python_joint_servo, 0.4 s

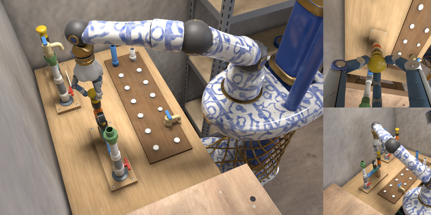R joints -18 50 -59 68 42 83 162, 603 -112 274, 0 1 -100, -96 29 0, 35, tips 0 -27 146, 23 13 146, -20 11 146. Torso joints 553. Base. Camera 681 648 1091, -25 -58 -78, -91 40 0
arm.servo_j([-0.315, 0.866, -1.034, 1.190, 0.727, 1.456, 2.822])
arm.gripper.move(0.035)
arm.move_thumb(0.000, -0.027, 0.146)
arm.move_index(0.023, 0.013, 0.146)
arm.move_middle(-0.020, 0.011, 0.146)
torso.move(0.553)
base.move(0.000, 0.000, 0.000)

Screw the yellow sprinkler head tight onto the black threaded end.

arm.servo_j([-0.315, 0.868, -1.033, 1.189, 0.727, 1.456, 2.819])
arm.gripper.move(0.041)
arm.move_thumb(0.000, -0.030, 0.146)
arm.move_index(0.025, 0.015, 0.146)
arm.move_middle(-0.024, 0.013, 0.146)
